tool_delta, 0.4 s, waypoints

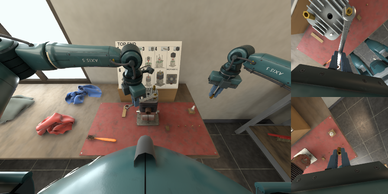R 361 362 371, 0 100 0, 94 0 -35, 12. L -46 334 290, -1 100 0, 48 1 -88, 12. Base. Head 0 46. Camera 592, 0 72 70, 100 0 0

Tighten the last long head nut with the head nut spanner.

R501498500500500500488 L500481499504500510488 B500500500
